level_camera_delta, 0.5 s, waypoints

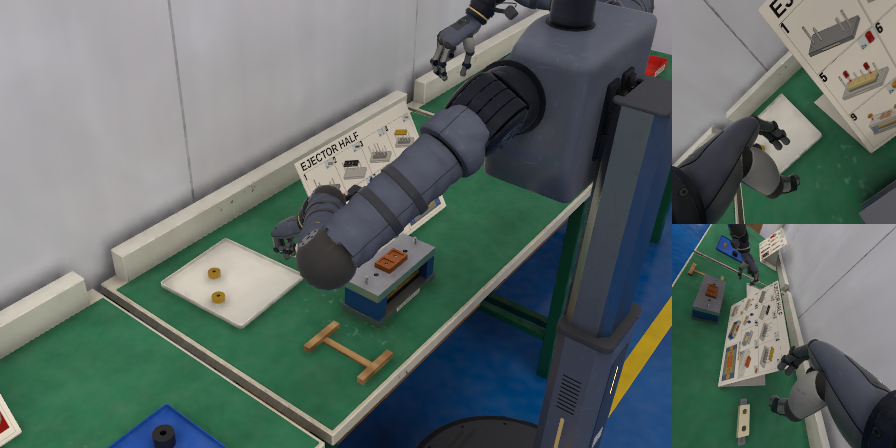R 290 766 1778, -1 100 -1, -93 -1 -36, 39, tips 15 20 124, 24 74 126, 6 74 125, -10 40 66, -22 39 60. L -78 993 1315, 0 100 0, 70 0 -72, 46, tips 15 -16 125, 24 -77 125, 6 -77 125, -10 -40 66, -21 -39 60. Base. Camera 1115, 0 57 82, 100 0 0

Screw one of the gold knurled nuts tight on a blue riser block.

R500500500500500500499t500500500i500500500r500500500l500500500 L336523498499514500501t500501500i500500500m500500500r500500500l500500500 B500500500
